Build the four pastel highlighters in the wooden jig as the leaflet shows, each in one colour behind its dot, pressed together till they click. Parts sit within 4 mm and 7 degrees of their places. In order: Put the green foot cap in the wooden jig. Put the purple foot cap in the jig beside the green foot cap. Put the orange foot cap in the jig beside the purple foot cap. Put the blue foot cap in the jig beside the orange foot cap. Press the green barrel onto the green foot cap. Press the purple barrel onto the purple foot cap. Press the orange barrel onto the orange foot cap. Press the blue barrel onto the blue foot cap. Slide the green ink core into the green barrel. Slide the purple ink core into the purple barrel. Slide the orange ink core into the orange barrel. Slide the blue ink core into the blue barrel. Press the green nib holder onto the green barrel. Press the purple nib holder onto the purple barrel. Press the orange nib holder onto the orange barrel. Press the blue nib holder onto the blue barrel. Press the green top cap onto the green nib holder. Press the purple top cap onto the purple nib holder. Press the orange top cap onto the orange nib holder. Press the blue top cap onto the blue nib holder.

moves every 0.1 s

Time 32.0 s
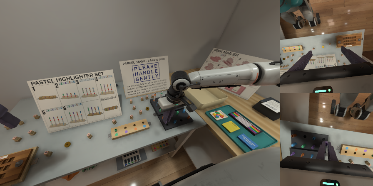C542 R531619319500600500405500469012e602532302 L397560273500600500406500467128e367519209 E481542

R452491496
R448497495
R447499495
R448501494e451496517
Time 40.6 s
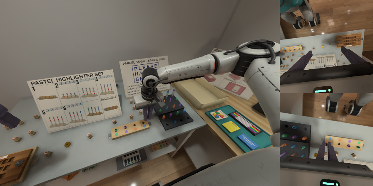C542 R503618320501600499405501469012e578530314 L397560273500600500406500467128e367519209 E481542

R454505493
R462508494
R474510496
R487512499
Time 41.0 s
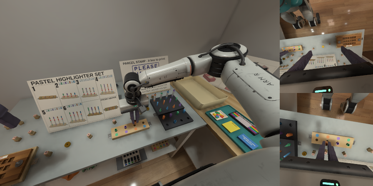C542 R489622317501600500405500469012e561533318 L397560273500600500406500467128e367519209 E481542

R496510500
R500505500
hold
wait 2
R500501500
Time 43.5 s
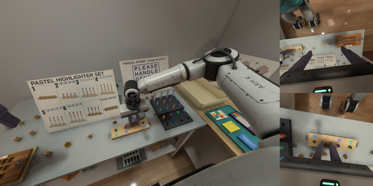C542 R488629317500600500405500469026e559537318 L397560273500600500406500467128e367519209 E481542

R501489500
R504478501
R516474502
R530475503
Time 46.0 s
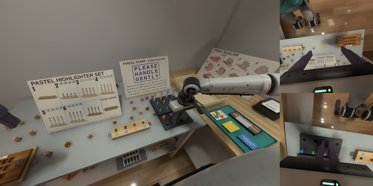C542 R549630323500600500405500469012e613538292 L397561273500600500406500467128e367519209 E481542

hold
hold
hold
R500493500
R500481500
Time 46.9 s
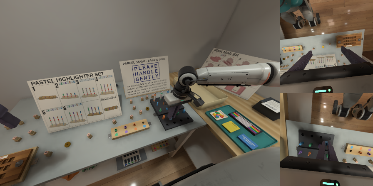C542 R538617323501600500405500469012e609534296 L397561273500600500406500467128e367519209 E481542

R450497499e460490532
R449500499e458494529
R449502498e455497526
R450504498e455497522
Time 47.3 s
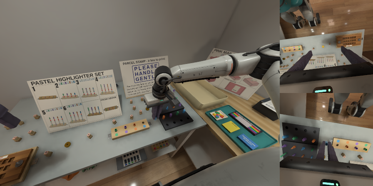C542 R515617322501600499405501469012e589530310 L397561273500600500406500467128e367519209 E481542

R456507499
R464510499
R475512499
R488513500
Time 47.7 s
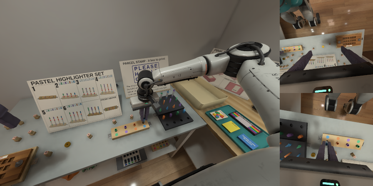C542 R501622321501600499405500469012e573532316 L397560273500600500406500467128e367519209 E481542

R497510501
R500505500
hold
hold
hold
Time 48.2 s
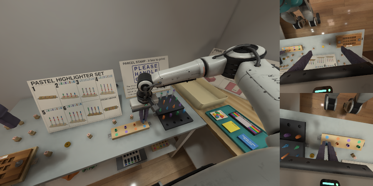C542 R501624321500600500405500469012e573533316 L397560273500600500406500467128e367519209 E481542

R500500501
R500502501
R500504501
R500505500
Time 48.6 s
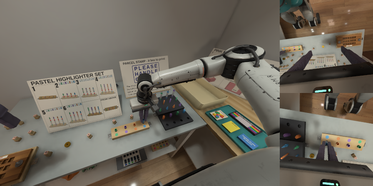C542 R501625322500600500405500469012e572534316 L397560273500600500406500467128e367519209 E481542

R500506500
R500506500
R500506500
R500506500
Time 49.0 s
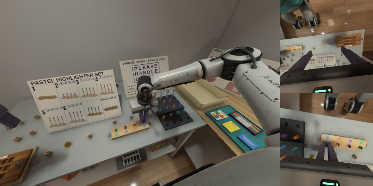C542 R501628322500600500405500469012e572535317 L397560273500600500406500467128e367519209 E481542

R500505500
R500505500
R500504500
hold
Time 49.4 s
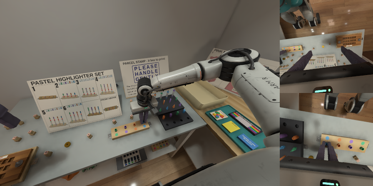C542 R501629322500600500405500469012e572536317 L397560273500600500406500467128e367519209 E481542

hold
R500500500500500500514
hold
hold
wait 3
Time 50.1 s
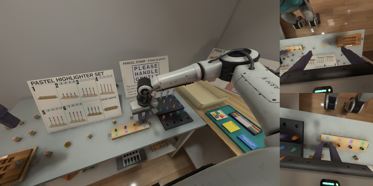C542 R501629322500600500405500469026e572536317 L397560273500600500406500467128e367519209 E481542

R501498500
R502488503
R505477508
R512472518
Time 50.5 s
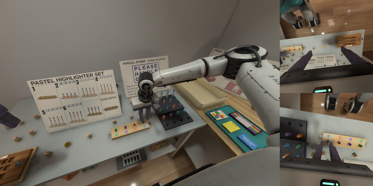C542 R503623324500600500405500469026e574534316 L397560273500600500406500467128e367519209 E481542

R520470527
R524471533
R525473535
R525474536e511488494
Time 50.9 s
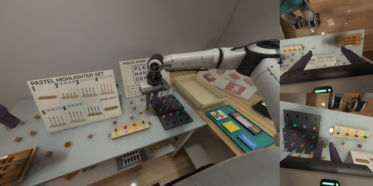C542 R513610339500600499405499469026e582530313 L397560273500600500406500467128e367519209 E481542

R526475537e509491495
R526477537e507495496
R527480537e503496498
R527485538
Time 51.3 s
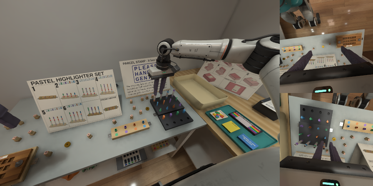C542 R525600356500600499405499469026e585527311 L397560273500600500406500467128e367519209 E481542

R526492538
R522508531
R516522523
R509530513
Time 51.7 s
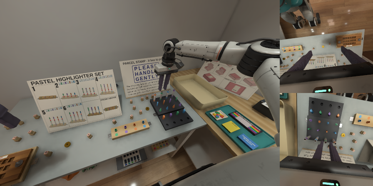C542 R534605368500600499405499469026e583530312 L397560273500600500406500467128e367519209 E481542

R503531505
R501525501
R500517500
R500509500
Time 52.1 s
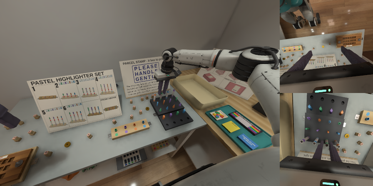C542 R534615369500600499405500469026e583534313 L397560273500600500406500467128e367519209 E481542

hold
hold
hold
R500499499
R499499499500500500474
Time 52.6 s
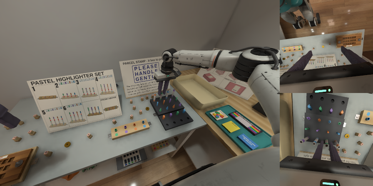C542 R534615368500600499405500469026e583535313 L397560273500600500406500467128e367519209 E481542

hold
hold
hold
R500498499
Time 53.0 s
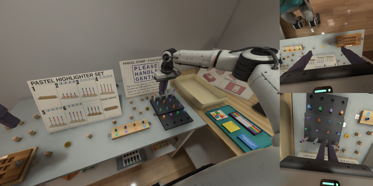C542 R534615368500600499405500469012e583534313 L397560273500600500406500467128e367519209 E481542

R500487500
R500473500
R499460499e501481497
R497453497e499478497
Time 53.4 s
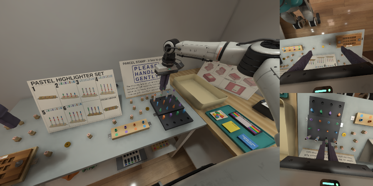C542 R533601368500600500405500469012e584530312 L397560273500600500406500467128e367519209 E481542

R490454492e497479497
R482460486
R472471478
R465483471
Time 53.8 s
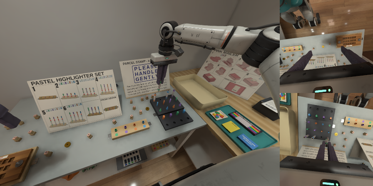C542 R524586360500600500405500469012e582522311 L397561273500600500406500467128e367519209 E481542

R462494468
R460501467
R460507467e482495504
R460510467
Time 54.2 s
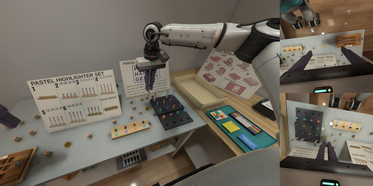C542 R506587345501600500405501469012e575519313 L397561273500600500406500467128e367519209 E481542

R460511467
R460512468
R461514468
R461514468
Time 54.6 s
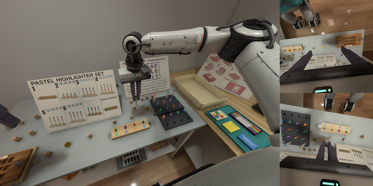C542 R489592331501600500405501469012e564519315 L397560273500600500406500467128e367519209 E481542

R461514468e468500502
R462515468e466501501
R462515469e465502499
R463515470
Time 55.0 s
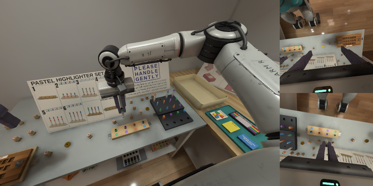C542 R472599317501600500405501469012e548520315 L397560273500600500406500467128e367519209 E481542

R469514474
R475514479
R485514488
R494513496
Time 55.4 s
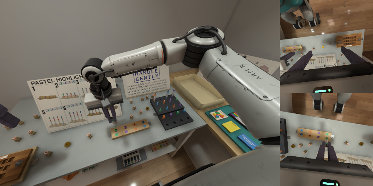C542 R463605309501600500405500469012e536523314 L397560273500600500406500467128e367519209 E481542

R499508499
hold
hold
hold
R500502500
